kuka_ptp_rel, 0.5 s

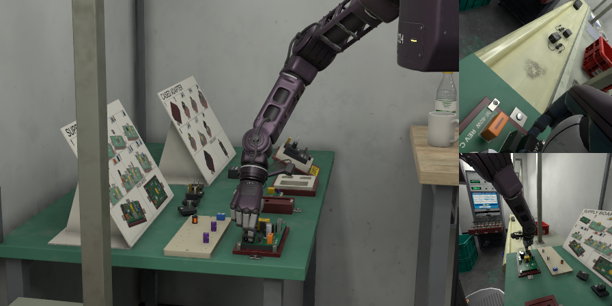R joints 36 59 -91 80 -57 19 91, 347 -266 38, 1 -7 -100, 37 93 -6, 6, tips 13 26 104, 14 52 105, 5 38 53, -8 36 47, -18 35 43. Torso joints 870. Base. Camera 642 1290 579, -15 -96 -22, -99 15 1

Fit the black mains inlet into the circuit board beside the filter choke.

PTP_REL {A1 0.12, A2 0.18, A3 -0.16, A4 0.30, A5 -0.13, A6 -0.10, A7 0.21}
GRIP(9.1)
SET_thumb({thumb_x -0.8, thumb_y -7.0, thumb_z 1.5})
SET_index({index_x -0.6, index_y 6.8, index_z 1.6})
